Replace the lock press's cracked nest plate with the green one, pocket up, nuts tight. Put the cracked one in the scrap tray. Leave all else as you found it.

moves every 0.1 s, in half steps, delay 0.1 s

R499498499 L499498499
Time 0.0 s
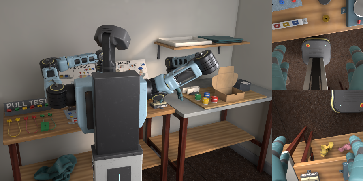C520 R555641618500600500403500474112t519434631i519566631m481566631r481434631e583569549 L453635631500600500597500525112t519566631i519434631m481434631r481566631e387590594

L482492496507496504500
L455480493517490511500
L420468488529480519500
R498498496 L391456484537474525500
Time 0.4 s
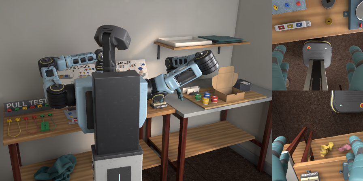C520 R555641619500600500403500474112t519434631i519566631m481566631r481434631e584569549 L449633631496600505596502529112t519566631i519434631m481434631r481566631e385589592

L374450482545470529500
L368448482547468531500
L367448483547468531500e436454420
L368446485547466531500e443452415
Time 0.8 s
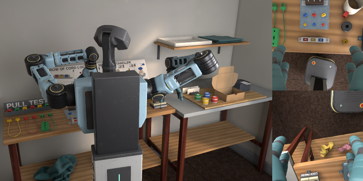C520 R555641618500600500403500474112t519434631i519566631m481566631r481434631e584569549 L428625629478593528589507546112t519566631i519434631m481434631r481566631e372583582

L365446485547466531500e447460414
L367446483549466533500e454464412
L365448485549466533500e458478416
L368450485548466534500e463482417
